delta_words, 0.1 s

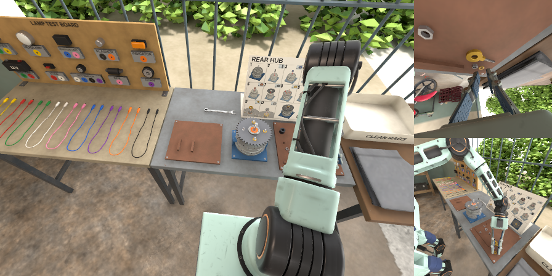R 551 680 352, 44 71 -55, 78 0 63, 21. Base. Camera 711, 0 82 57, 100 0 0

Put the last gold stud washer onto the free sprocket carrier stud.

R down 6 away 1 tipaway 0 B500500500
